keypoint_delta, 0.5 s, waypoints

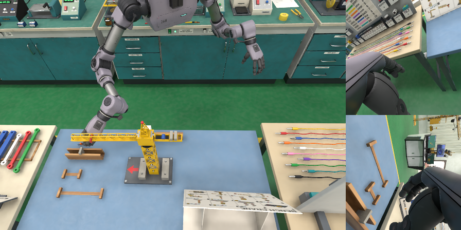R -460 891 566, -74 67 2, -5 -2 -100, 50, tips 15 14 124, 23 79 125, 5 79 125, -11 40 66, -27 38 60. L 424 833 1000, 0 100 0, -47 0 88, 96, tips 15 12 123, 26 -105 124, 5 -106 125, -16 -106 122, -40 -102 103. Base. Camera 1802, -3 79 62, 100 4 0

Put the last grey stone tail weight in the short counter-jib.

R404563493501501498503504506t500500500i500500500r500500500l500500500 L500500500501500500501500500t500500500m500500500
